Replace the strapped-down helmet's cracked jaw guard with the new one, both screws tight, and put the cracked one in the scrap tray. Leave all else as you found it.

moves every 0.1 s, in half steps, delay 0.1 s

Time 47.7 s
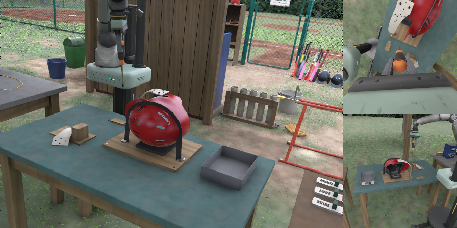C521 R454560585508600505494506400031e420485666

R602470488500538506500
R607484487498538506500
R613496488498540506500
R615506488498540506500
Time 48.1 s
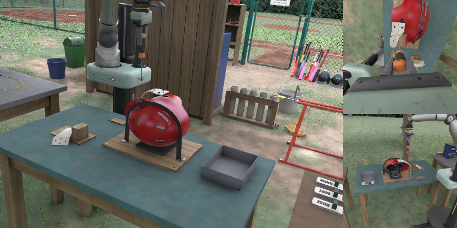C521 R476553582504600503464504407031e432490661

R609518488498538506500
R590522491498534506500
R552514495497520501500
R516504498498506499500
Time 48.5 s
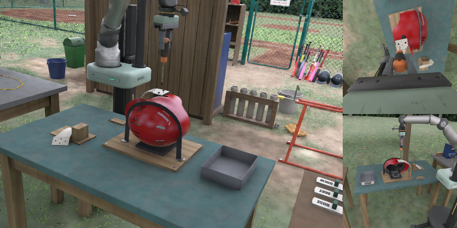C521 R499556580500600501439500420031e448501654

hold
hold
hold
hold
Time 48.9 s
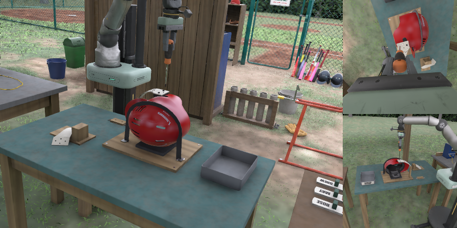C521 R501556580500600500437500422031e449502654

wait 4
R497500501
hold
hold
hold
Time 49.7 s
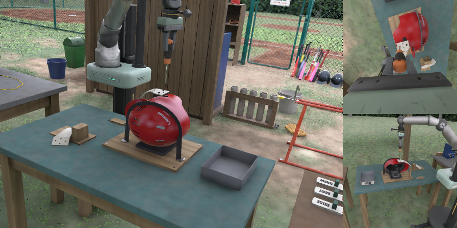C521 R501556580500600500437500422031e449501654

R496508505
R491516507
R491520507
R493520506
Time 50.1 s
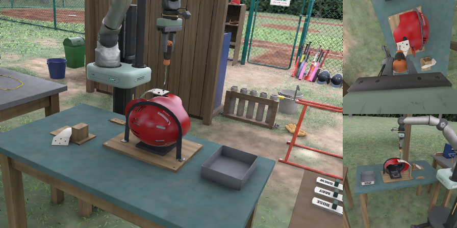C521 R500558581500600500437500422031e448500655

R497520503
R497516501
R497514503
R497514503501494503500
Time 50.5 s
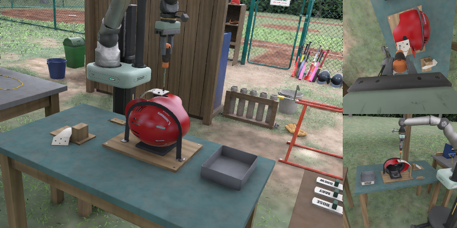C521 R499561581501600499437500422031e446499656

R497514503501454503500
R497514501503412503500e486508481
R498512499503394503500e483512478
R498512499501392503500e486510481
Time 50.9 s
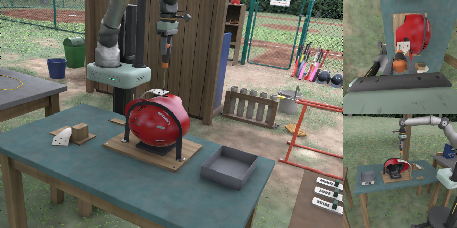C521 R499561582501600499467499406031e444498655

R497512501501390503500e487508484
R498512499501390503500e487508484
R498512499501390503500e485510483
R498512499501390503500
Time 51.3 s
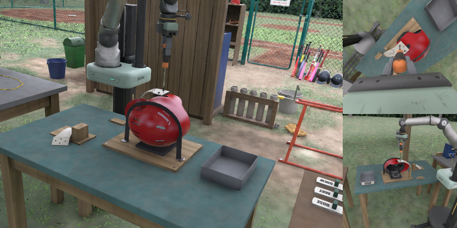C521 R499561582501600500546499411031e441499652

R498512499501390503500
R498512499499390502500
R498512499499388502500
R498512499499390502500
